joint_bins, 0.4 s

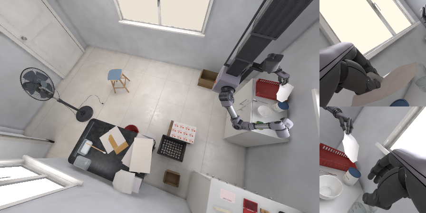R joints 47 22 102 79 -96 -27, 589 -199 1138, 19 43 -88, 36 81 47, 30, tips 15 24 124, 22 69 125, 5 69 125, -11 40 66, -27 38 60. L joints 20 43 123 72 -50 -10, 569 263 1128, 54 -45 -71, -55 45 -71, 0, tips 15 -38 125, 21 -52 126, 5 -49 125, -12 -43 56, -28 -40 51. Torso joints 415. Base. Camera -230 -972 2296, -23 32 -92, 89 46 -6

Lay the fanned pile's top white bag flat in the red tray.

128 128 128 128 128 128 80 128 128 128 128 128 128 128 128 128 128 128 128 128 128 128 128 128 128 128 128 128 0 128 128 128 128 128 128 128 128 128 128 128 128 128 128 128 128 131 177 145
